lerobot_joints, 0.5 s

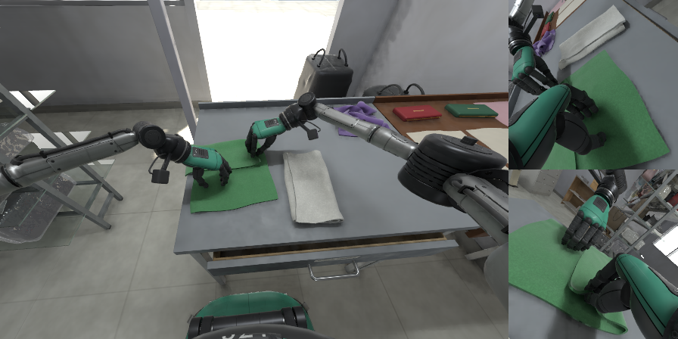R joints 77 29 -79 57 132 -67 -87, 571 -50 828, -4 34 -94, -10 93 35, 0, tips 15 38 125, 20 51 126, 4 49 126, -12 47 122, -27 49 109. L joints 77 51 -84 104 95 -50 -35, 467 80 818, 0 0 -100, -18 98 0, 35, tips 15 -22 124, 21 -72 125, 4 -72 125, -12 -72 121, -28 -74 109. Torso joints 220. Base. Head -5 42. Camera 148 -7 1264, 63 -6 -78, -9 -100 1
{"right_j1.pos": 76.9, "right_j2.pos": 28.6, "right_j3.pos": -78.7, "right_j4.pos": 56.6, "right_j5.pos": 132.2, "right_j6.pos": -67.0, "right_j7.pos": -86.9, "right_grip.pos": 0, "right_thumb_x.pos": 14.6, "right_thumb_y.pos": 37.9, "right_thumb_z.pos": 125.2, "right_index_x.pos": 20.4, "right_index_y.pos": 50.7, "right_index_z.pos": 125.7, "right_middle_x.pos": 4.2, "right_middle_y.pos": 49.5, "right_middle_z.pos": 125.7, "right_ring_x.pos": -12.4, "right_ring_y.pos": 46.7, "right_ring_z.pos": 121.9, "right_little_x.pos": -27.5, "right_little_y.pos": 49.2, "right_little_z.pos": 109.3, "left_j1.pos": 77.2, "left_j2.pos": 51.0, "left_j3.pos": -84.1, "left_j4.pos": 104.1, "left_j5.pos": 94.5, "left_j6.pos": -50.4, "left_j7.pos": -34.9, "left_grip.pos": 37, "left_thumb_x.pos": 15.2, "left_thumb_y.pos": -21.9, "left_thumb_z.pos": 124.5, "left_index_x.pos": 21.1, "left_index_y.pos": -71.9, "left_index_z.pos": 125.4, "left_middle_x.pos": 4.0, "left_middle_y.pos": -71.9, "left_middle_z.pos": 125.1, "left_ring_x.pos": -12.2, "left_ring_y.pos": -72.5, "left_ring_z.pos": 121.2, "left_little_x.pos": -27.7, "left_little_y.pos": -74.2, "left_little_z.pos": 109.4, "t1.pos": 219.7, "forward.pos": 0.0, "left.pos": 0.0, "turn_left.pos": 0.0, "pan.pos": -5.0, "tilt.pos": 42.1}

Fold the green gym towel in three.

{"right_j1.pos": 77.5, "right_j2.pos": 29.6, "right_j3.pos": -78.1, "right_j4.pos": 57.0, "right_j5.pos": 132.2, "right_j6.pos": -68.2, "right_j7.pos": -86.4, "right_grip.pos": 0, "right_thumb_x.pos": 16.9, "right_thumb_y.pos": 58.5, "right_thumb_z.pos": 117.6, "right_index_x.pos": 19.5, "right_index_y.pos": 37.9, "right_index_z.pos": 121.0, "right_middle_x.pos": 4.6, "right_middle_y.pos": 44.6, "right_middle_z.pos": 123.3, "right_ring_x.pos": -12.4, "right_ring_y.pos": 46.6, "right_ring_z.pos": 121.9, "right_little_x.pos": -27.5, "right_little_y.pos": 49.7, "right_little_z.pos": 109.3, "left_j1.pos": 77.0, "left_j2.pos": 50.8, "left_j3.pos": -84.2, "left_j4.pos": 103.8, "left_j5.pos": 94.4, "left_j6.pos": -50.3, "left_j7.pos": -35.0, "left_grip.pos": 37, "left_thumb_x.pos": 14.2, "left_thumb_y.pos": -21.8, "left_thumb_z.pos": 124.5, "left_index_x.pos": 21.1, "left_index_y.pos": -72.0, "left_index_z.pos": 125.5, "left_middle_x.pos": 4.5, "left_middle_y.pos": -72.6, "left_middle_z.pos": 125.3, "left_ring_x.pos": -12.2, "left_ring_y.pos": -72.5, "left_ring_z.pos": 121.2, "left_little_x.pos": -27.7, "left_little_y.pos": -74.2, "left_little_z.pos": 109.0, "t1.pos": 219.7, "forward.pos": 0.0, "left.pos": 0.0, "turn_left.pos": 0.0, "pan.pos": -5.0, "tilt.pos": 42.2}
